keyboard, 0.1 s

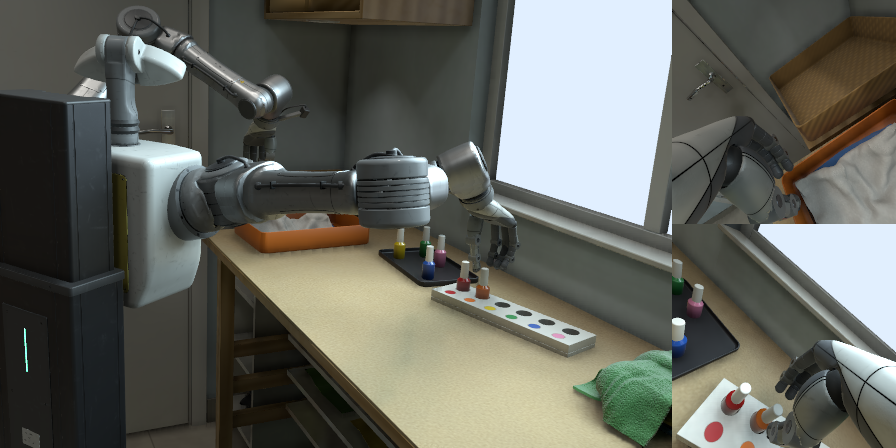R 321 420 1375, 0 100 0, 80 0 60, 36, tips 14 24 135, 25 77 136, 7 77 136, -12 77 131. L -168 350 1810, 5 99 -9, 46 -11 -88, 28, tips 15 -28 134, 25 -72 135, 6 -73 136, -11 -73 131. Base. Camera 517, 1 25 97, 100 -5 0

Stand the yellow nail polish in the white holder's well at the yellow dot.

R> a5 r9 w11 L> x1
